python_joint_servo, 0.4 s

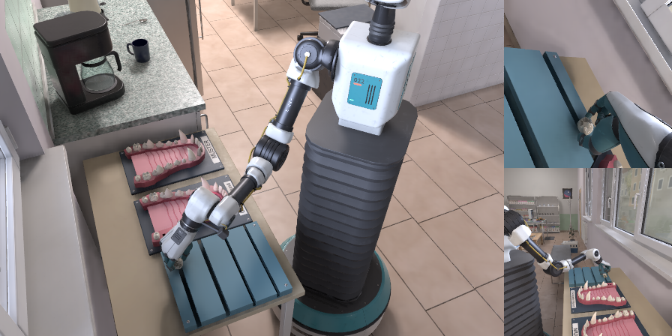R joints 28 9 70 -9 -62 12, 587 -365 21, -3 -17 -98, 96 -27 1, 16, tips 15 25 124, 16 69 125, 7 44 70, -10 40 62, -21 39 56. Torso joints 400. Base. Camera 1180 159 1145, -65 -31 -69, -42 91 0
arm.servo_j([0.490, 0.163, 1.215, -0.162, -1.085, 0.213])
arm.gripper.move(0.016)
arm.move_thumb(0.015, 0.025, 0.124)
arm.move_index(0.016, 0.069, 0.125)
arm.move_middle(0.007, 0.044, 0.070)
arm.move_ring(-0.010, 0.040, 0.062)
arm.move_little(-0.021, 0.039, 0.056)
torso.move(0.400)
base.move(0.000, 0.000, 0.000)

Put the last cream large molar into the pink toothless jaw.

arm.servo_j([0.496, 0.168, 1.272, -0.152, -1.147, 0.200])
arm.gripper.move(0.002)
arm.move_thumb(0.016, 0.032, 0.123)
arm.move_index(0.016, 0.062, 0.124)
arm.move_middle(0.007, 0.044, 0.065)
arm.move_ring(-0.010, 0.041, 0.058)
arm.move_little(-0.021, 0.040, 0.053)
